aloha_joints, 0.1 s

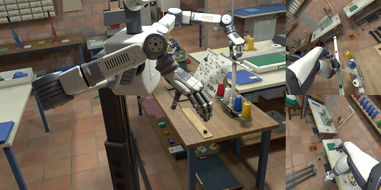R joints 65 110 -38 134 -91 79 -132, 359 -420 561, 0 -1 -100, 96 -29 0, 96, tips 15 -12 123, 21 106 124, 4 106 125, -13 107 122, -28 104 102. L joints -28 99 17 80 133 -60 -64, 490 537 412, 0 0 -100, -71 70 0, 20, tips 15 -29 124, 24 -64 126, 6 -63 125, -10 -42 56, -22 -41 51. Torso joints 913. Base. Camera 471 -1135 976, -31 84 -44, 95 30 -10
[-0.484, 1.729, 0.293, 1.391, 2.326, -1.049, -1.112, 0.21, 0.015, -0.029, 0.124, 0.024, -0.064, 0.126, 0.006, -0.063, 0.125, -0.010, -0.042, 0.056, -0.022, -0.041, 0.051, 1.139, 1.916, -0.662, 2.346, -1.590, 1.378, -2.306, 1.00, 0.015, -0.012, 0.123, 0.021, 0.106, 0.124, 0.004, 0.106, 0.125, -0.013, 0.107, 0.122, -0.028, 0.104, 0.102, 0.913, 0.000, 0.000, 0.000]

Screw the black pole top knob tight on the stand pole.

[-0.460, 1.717, 0.281, 1.403, 2.299, -1.040, -1.074, 0.07, 0.015, -0.031, 0.124, 0.024, -0.064, 0.125, 0.006, -0.063, 0.124, -0.010, -0.042, 0.056, -0.022, -0.041, 0.051, 1.140, 1.917, -0.662, 2.347, -1.590, 1.378, -2.306, 1.00, 0.015, -0.012, 0.123, 0.021, 0.106, 0.124, 0.004, 0.106, 0.125, -0.013, 0.107, 0.122, -0.028, 0.104, 0.102, 0.913, 0.000, 0.000, 0.000]
